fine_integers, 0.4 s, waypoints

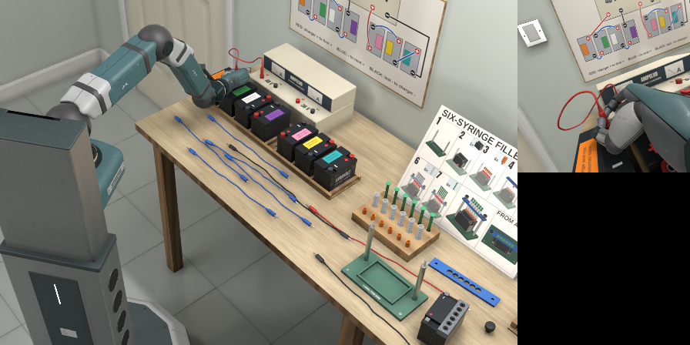R 788 -243 880, 88 25 -39, 34 -92 18, 0, tips 21 37 104, 19 57 107, 7 45 63. Base. Camera -1095 -720 2226, 71 15 -68, 22 -98 2
78759,-24337,87967,-25183,-6064,-17059,0,2127,3712,10438,1855,5679,10716,658,4532,6308,0,0,0

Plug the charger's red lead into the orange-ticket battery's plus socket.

78791,-24435,88116,-25199,-6047,-17045,33,2121,3497,10553,1857,5889,10731,659,4540,6308,-7,-3,-2
